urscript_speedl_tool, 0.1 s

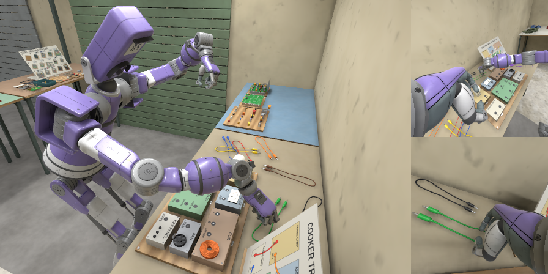R 212 676 575, 9 99 10, 73 1 -69, 6, tips 18 31 107, 18 62 107, 6 44 74, -10 40 66. L -7 331 983, -28 93 -23, -63 0 77, 14, tips 17 -27 107, 18 -67 108, 6 -43 74, -10 -40 66. Base. Camera 694, 0 50 86, 100 -1 0

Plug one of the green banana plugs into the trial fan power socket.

speedl(in_tool([-0.011, -0.012, 0.083, 0.00, 0.00, 0.00]), a=5) # right
rq_move(238) # right
set_thumb([0.000, 0.000, 0.000]) # right
set_index([0.000, 0.000, 0.000]) # right
set_middle([0.000, 0.000, 0.000]) # right
set_ring([0.000, 0.000, 0.000]) # right
speedl(in_tool([0.000, 0.000, 0.000, 0.00, 0.00, 0.00]), a=5) # left
rq_move(219) # left
set_thumb([0.000, 0.000, 0.000]) # left
set_index([0.000, 0.000, 0.000]) # left
set_middle([0.000, 0.000, 0.000]) # left
set_ring([0.000, 0.000, 0.000]) # left
set_base([0.000, 0.000, 0.00])
